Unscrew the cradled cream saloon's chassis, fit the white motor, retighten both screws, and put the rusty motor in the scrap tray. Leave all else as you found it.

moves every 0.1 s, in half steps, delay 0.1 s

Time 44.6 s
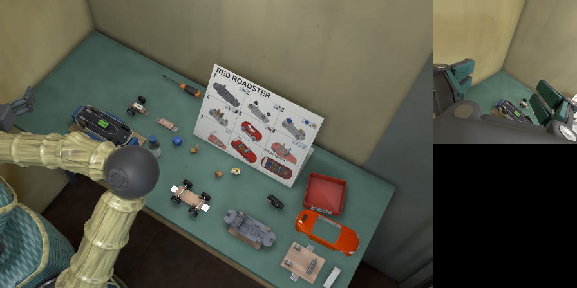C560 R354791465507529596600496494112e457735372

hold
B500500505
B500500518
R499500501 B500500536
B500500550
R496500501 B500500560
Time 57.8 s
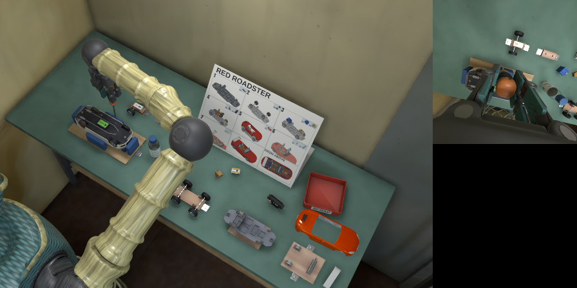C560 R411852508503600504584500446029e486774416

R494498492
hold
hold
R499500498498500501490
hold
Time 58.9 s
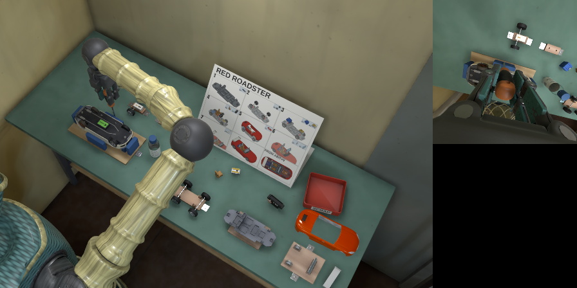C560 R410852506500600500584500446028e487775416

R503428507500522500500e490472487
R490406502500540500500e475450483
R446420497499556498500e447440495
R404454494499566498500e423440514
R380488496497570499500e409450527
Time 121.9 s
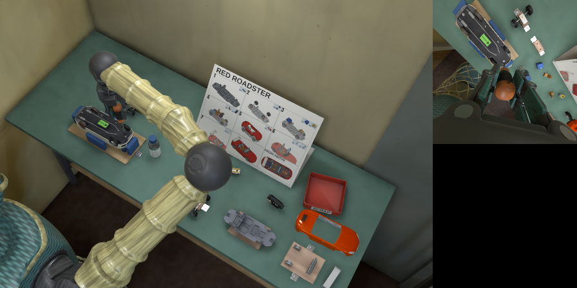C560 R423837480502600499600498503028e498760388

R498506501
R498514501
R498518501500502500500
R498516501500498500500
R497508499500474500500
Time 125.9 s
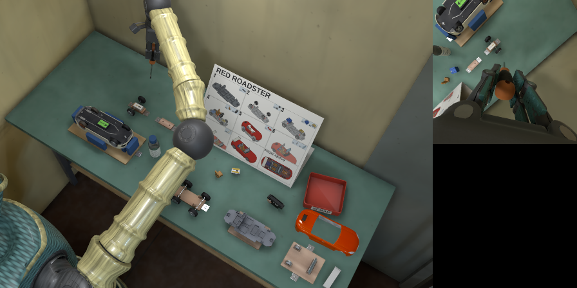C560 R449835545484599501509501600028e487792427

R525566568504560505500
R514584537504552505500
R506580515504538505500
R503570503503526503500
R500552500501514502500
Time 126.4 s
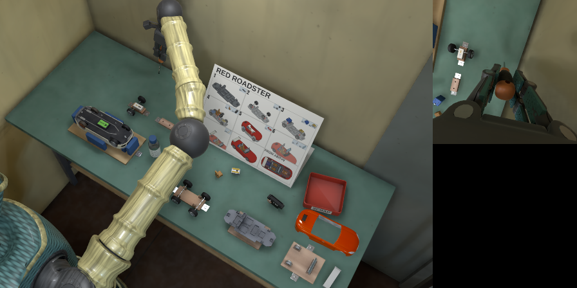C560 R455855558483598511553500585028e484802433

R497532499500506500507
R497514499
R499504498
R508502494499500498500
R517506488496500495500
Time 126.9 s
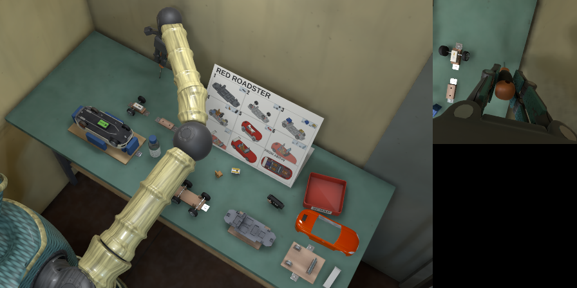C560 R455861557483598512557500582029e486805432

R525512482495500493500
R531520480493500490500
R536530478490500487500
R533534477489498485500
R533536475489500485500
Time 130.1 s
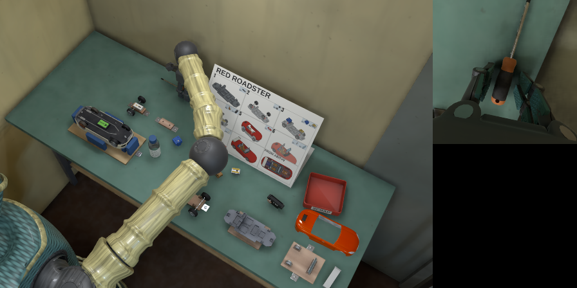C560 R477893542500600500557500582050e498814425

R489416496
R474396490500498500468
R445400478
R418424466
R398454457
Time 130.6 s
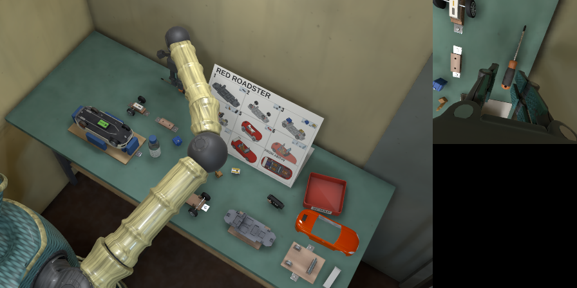C560 R469870538500600501556499583024e497803422

R388480453498498501500
R381496452
R381500452e488484503
R381502452
R381502452498498501500
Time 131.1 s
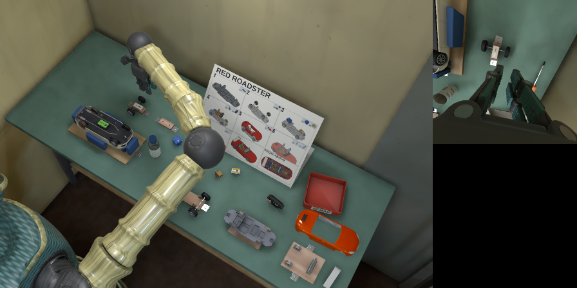C560 R438866526501600501556499583018e495793420

R381500452
R381500452
R383502451
R383502453499498503500
R383506453
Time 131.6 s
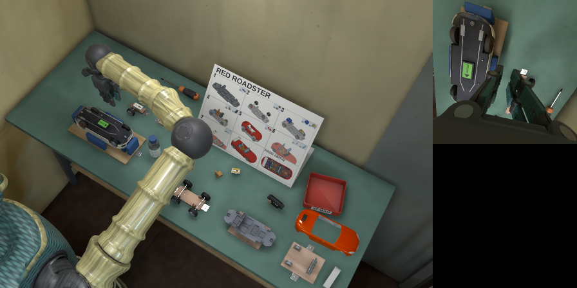C560 R406866512501600500555499584018e486787424

R391512456
R425522467
R460528483
R486522493
hold
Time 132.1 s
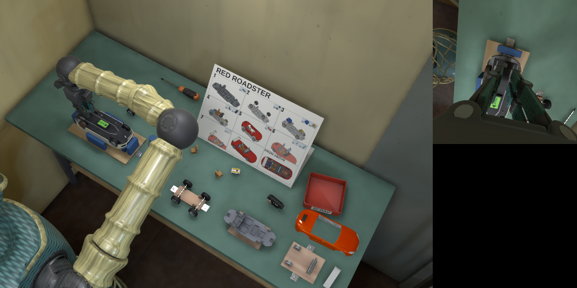C560 R385871504500600500554500584018e477785430

hold
hold
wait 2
R494508501
R487516501
R487520501
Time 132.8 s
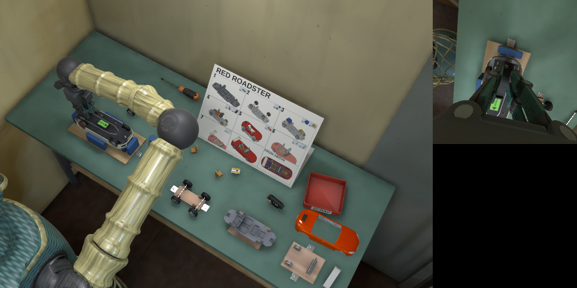C560 R385872504500600500554500584018e476786431

R494518501
hold
R500504500
hold
R500500500
hold
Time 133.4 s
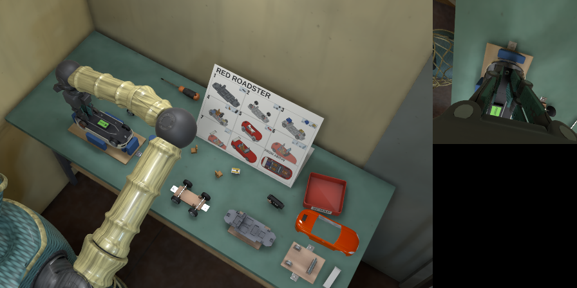C560 R383876504500600500554500584018e475787433

R500502500
R500504500
hold
hold
R500502500
R500500500500500500491
R500500500500500500491
R500500500500500500492
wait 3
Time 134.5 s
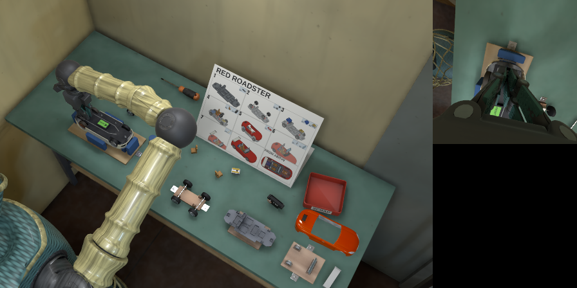C560 R383876504500600500554500584007e475787433

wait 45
R500492500
R500486500
hold
hold
R500500500
hold
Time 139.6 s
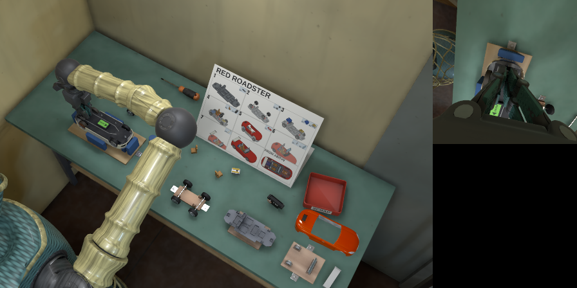C560 R383874504500600500554500584007e475786432

R499496498
R504480498
R517464499
R557466501
R601480502500498500500
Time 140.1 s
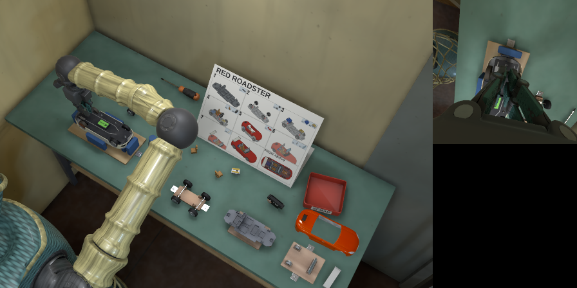C560 R386869504500600500554500584007e476785430

R625492502
R627498501
R624500500
R625502502
R627506501
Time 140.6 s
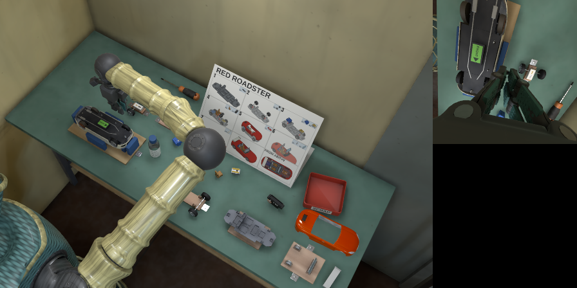C560 R420867504500600500553500585007e495787416

R623510501e556526449
R616518502
R606530502
R586546502
R562556501
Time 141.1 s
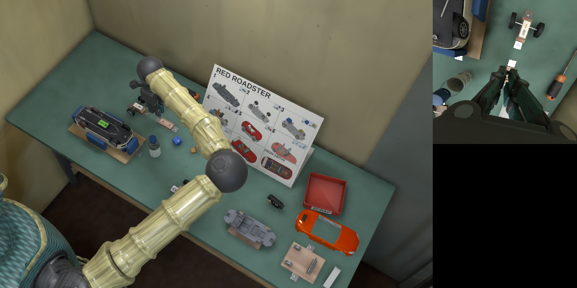C560 R452873505499600500553500585007e510794402

R536556502
R513548501
R502528499
hold
hold
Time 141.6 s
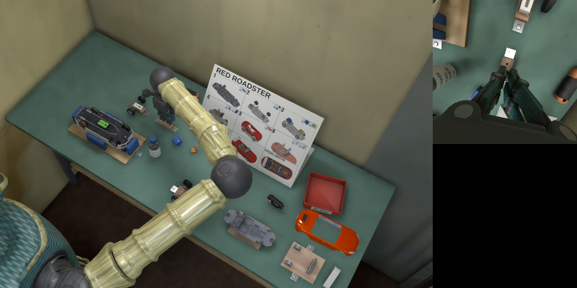C560 R459885505500600500553500585007e514801401

hold
hold
R495512502
R489524505
R489528505
R492524501
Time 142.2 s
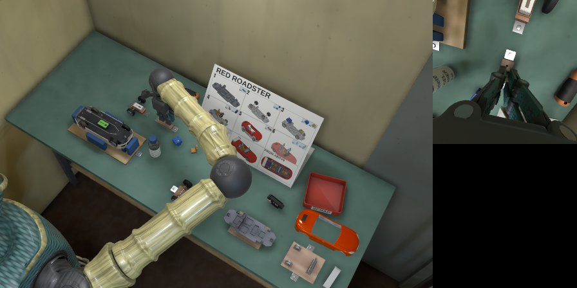C560 R458887505500600500553500585007e513801402

R497520499
R500516500
hold
hold
R498500501
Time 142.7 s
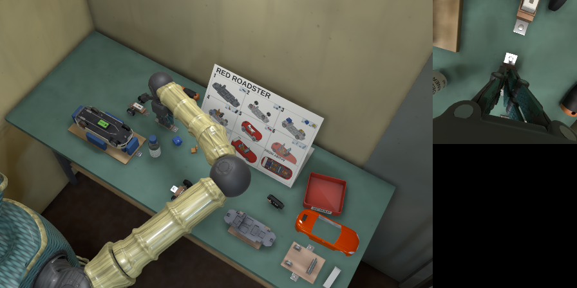C560 R457892505500600500553500585007e513804403

hold
hold
hold
R500498500500500500511
hold
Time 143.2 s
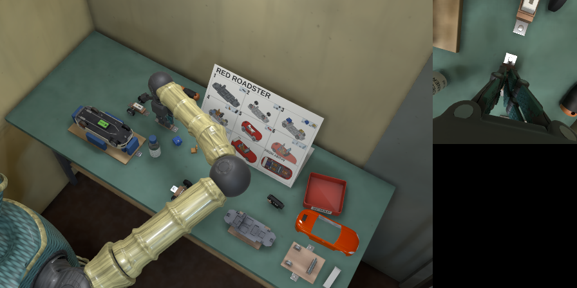C560 R457892506500600500553500585007e513804404

hold
hold
hold
hold
hold
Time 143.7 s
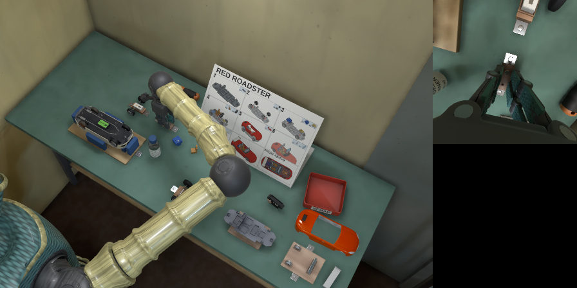C560 R457892506500600500553500585018e513804403

hold
hold
R499482498
R497458499
R492424492
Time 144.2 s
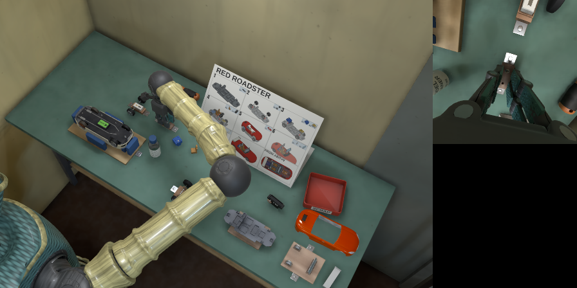C560 R457889505500600500553500585018e513803403

R481404482e499460478
R459408461
R438428442
R425456428
R416482419
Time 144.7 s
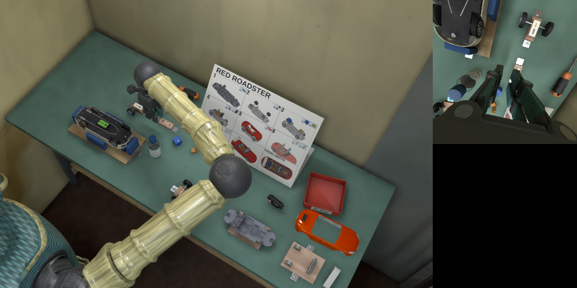C560 R446867496500600501553499585018e512792397

R416502419
R421512425
R445524450
R471530473
R489522490
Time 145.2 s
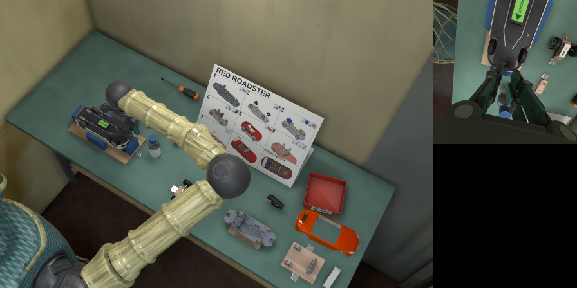C560 R428870478501600501553499585018e511786395

hold
hold
hold
hold
hold
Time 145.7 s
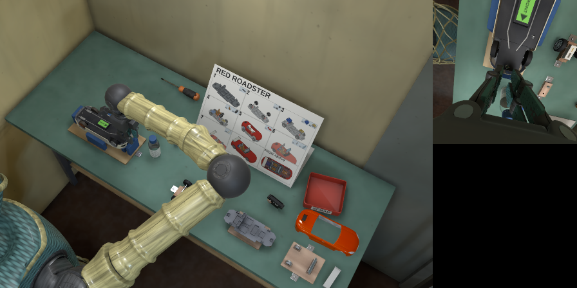C560 R427871477500600500553500585018e511786395

R495510502
R489518505e497512514
R491522504e499514513
R496520502e500512509
hold
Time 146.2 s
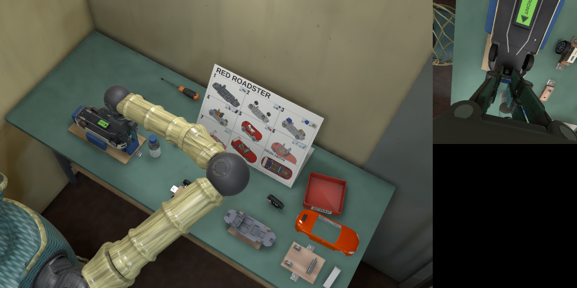C560 R426875478500600500553500585018e511788397

hold
hold
R500504500
R500506500
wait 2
R498502501
R498500501499502498491
R500500500500502500491
R500500500500500500491
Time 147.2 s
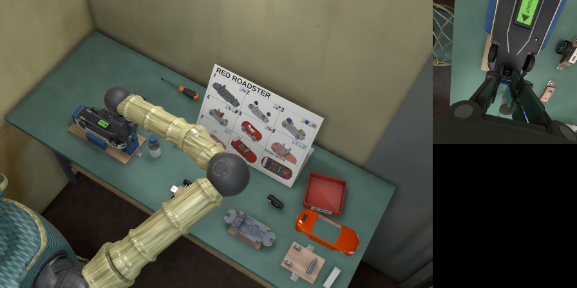C560 R426876478500600500554500584017e511789398

hold
hold
hold
hold
hold
hold
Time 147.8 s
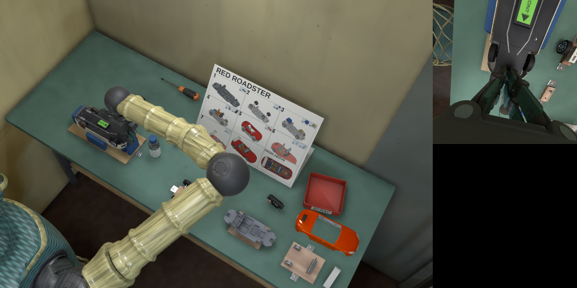C560 R426876478500600500554500584008e511789398

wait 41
R498498501
R498492501
R500486500
hold
hold
hold
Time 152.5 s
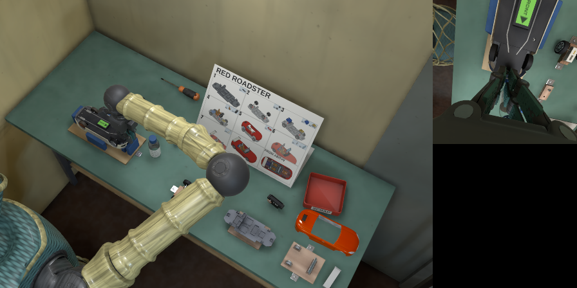C560 R426874478500600500554500584008e511788397

hold
R500480500
R505460502
R529448516
R558446533
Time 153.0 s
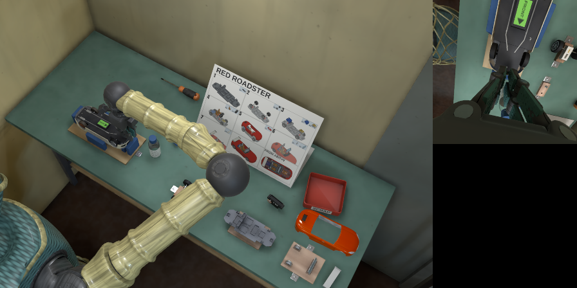C560 R427868478500600500554500584008e511786396

R584464548
R598488553
R601508556
R598520555
R586538547
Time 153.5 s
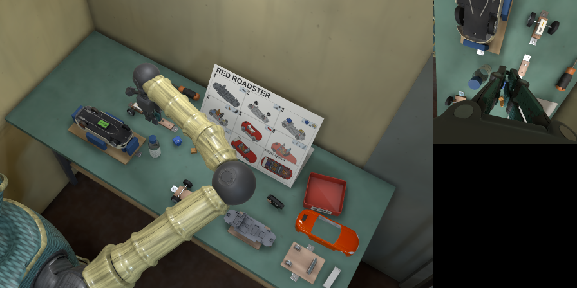C560 R451863492499600500554501584008e514788391

R566556537e514542507
R544570526
R524576516
R510566507
R501548502502498499500
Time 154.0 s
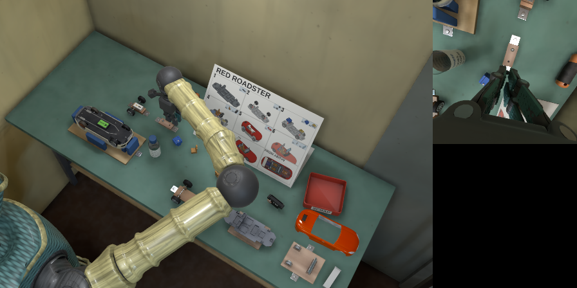C560 R465880500500600499554501584008e517799394

R498524501
hold
hold
R495512502
R490524507
